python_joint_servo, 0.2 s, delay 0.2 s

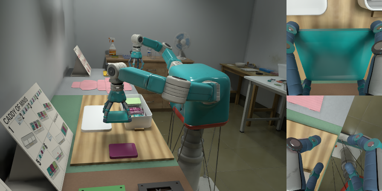R joints 105 111 -74 117 117 -104 -122, 332 -442 993, 0 0 -100, -90 43 0, 64, tips 0 -39 123, 38 0 123, 0 38 123, -39 0 123. L joints 96 66 -73 93 -77 95 -85, 511 280 904, 0 1 -100, -69 -72 0, 126, tips 0 78 120, 77 0 120, 0 -77 120, -78 0 120. Torso joints 284. Base. Camera 569 1295 1323, -17 -94 -30, -99 16 5
right.servo_j([1.836, 1.929, -1.283, 2.045, 2.047, -1.811, -2.126])
right.gripper.move(0.064)
right.move_thumb(0.000, -0.039, 0.123)
right.move_index(0.038, 0.000, 0.123)
right.move_middle(0.000, 0.038, 0.123)
right.move_ring(-0.039, 0.000, 0.123)
left.servo_j([1.677, 1.155, -1.270, 1.625, -1.352, 1.657, -1.491])
left.gripper.move(0.126)
left.move_thumb(0.000, 0.078, 0.120)
left.move_index(0.077, 0.000, 0.120)
left.move_middle(0.000, -0.077, 0.120)
left.move_ring(-0.078, 0.000, 0.120)
torso.move(0.284)
base.move(0.000, 0.000, 0.000)

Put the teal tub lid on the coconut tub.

right.servo_j([1.836, 1.931, -1.283, 2.046, 2.047, -1.810, -2.127])
right.move_index(0.039, 0.000, 0.123)
right.move_middle(0.000, 0.039, 0.123)
left.servo_j([1.700, 1.075, -1.240, 1.889, -1.265, 1.609, -1.141])
left.move_thumb(0.000, 0.069, 0.123)
left.move_index(0.067, 0.001, 0.124)
left.move_middle(0.000, -0.068, 0.124)
left.move_ring(-0.065, 0.000, 0.124)
